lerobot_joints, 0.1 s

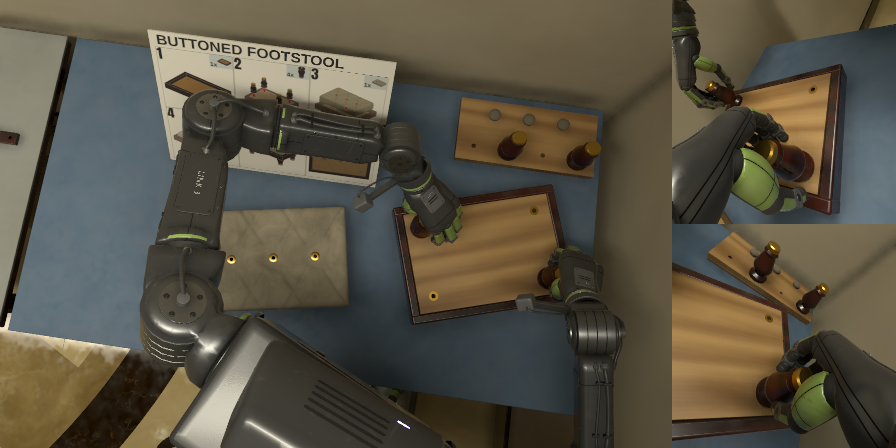R joints 12 43 -24 116 34 -69 19, 444 -227 83, -1 0 -100, 95 30 -1, 34, tips 9 24 123, 21 72 125, 4 75 126, -12 67 122, -28 69 109. L joints 63 33 -86 96 94 -54 -50, 397 27 80, 0 0 -100, 21 98 0, 60, tips 15 -9 124, 21 -84 126, 4 -85 125, -12 -84 122, -28 -85 109. Torso joints 453. Base. Camera 130 47 1236, 15 10 -98, 55 -83 0
{"right_j1.pos": 12.0, "right_j2.pos": 42.7, "right_j3.pos": -23.8, "right_j4.pos": 116.0, "right_j5.pos": 34.0, "right_j6.pos": -69.4, "right_j7.pos": 19.0, "right_grip.pos": 35, "right_thumb_x.pos": 8.9, "right_thumb_y.pos": 24.2, "right_thumb_z.pos": 123.4, "right_index_x.pos": 21.4, "right_index_y.pos": 71.7, "right_index_z.pos": 125.0, "right_middle_x.pos": 4.5, "right_middle_y.pos": 74.6, "right_middle_z.pos": 125.6, "right_ring_x.pos": -12.2, "right_ring_y.pos": 66.6, "right_ring_z.pos": 121.7, "right_little_x.pos": -27.7, "right_little_y.pos": 68.6, "right_little_z.pos": 108.9, "left_j1.pos": 63.3, "left_j2.pos": 33.1, "left_j3.pos": -86.4, "left_j4.pos": 95.6, "left_j5.pos": 94.4, "left_j6.pos": -54.2, "left_j7.pos": -49.6, "left_grip.pos": 62, "left_thumb_x.pos": 15.3, "left_thumb_y.pos": -9.4, "left_thumb_z.pos": 124.2, "left_index_x.pos": 20.7, "left_index_y.pos": -84.1, "left_index_z.pos": 125.6, "left_middle_x.pos": 4.1, "left_middle_y.pos": -84.5, "left_middle_z.pos": 125.2, "left_ring_x.pos": -12.2, "left_ring_y.pos": -83.6, "left_ring_z.pos": 122.0, "left_little_x.pos": -28.0, "left_little_y.pos": -85.3, "left_little_z.pos": 109.4, "t1.pos": 452.9, "forward.pos": 0.0, "left.pos": 0.0, "turn_left.pos": 0.0}

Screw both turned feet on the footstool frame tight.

{"right_j1.pos": 12.6, "right_j2.pos": 44.1, "right_j3.pos": -24.3, "right_j4.pos": 115.2, "right_j5.pos": 37.6, "right_j6.pos": -67.5, "right_j7.pos": 14.7, "right_grip.pos": 20, "right_thumb_x.pos": 18.8, "right_thumb_y.pos": 59.3, "right_thumb_z.pos": 110.5, "right_index_x.pos": 20.0, "right_index_y.pos": 51.2, "right_index_z.pos": 118.9, "right_middle_x.pos": 4.6, "right_middle_y.pos": 59.3, "right_middle_z.pos": 121.0, "right_ring_x.pos": -12.2, "right_ring_y.pos": 66.6, "right_ring_z.pos": 121.7, "right_little_x.pos": -27.7, "right_little_y.pos": 68.4, "right_little_z.pos": 108.9, "left_j1.pos": 63.3, "left_j2.pos": 33.2, "left_j3.pos": -86.4, "left_j4.pos": 95.6, "left_j5.pos": 94.4, "left_j6.pos": -54.1, "left_j7.pos": -49.7, "left_grip.pos": 61, "left_thumb_x.pos": 15.1, "left_thumb_y.pos": -9.6, "left_thumb_z.pos": 124.2, "left_index_x.pos": 20.7, "left_index_y.pos": -83.4, "left_index_z.pos": 125.6, "left_middle_x.pos": 4.1, "left_middle_y.pos": -84.1, "left_middle_z.pos": 125.1, "left_ring_x.pos": -12.1, "left_ring_y.pos": -84.2, "left_ring_z.pos": 122.0, "left_little_x.pos": -27.9, "left_little_y.pos": -85.6, "left_little_z.pos": 109.3, "t1.pos": 453.0, "forward.pos": 0.1, "left.pos": -0.2, "turn_left.pos": 0.0}
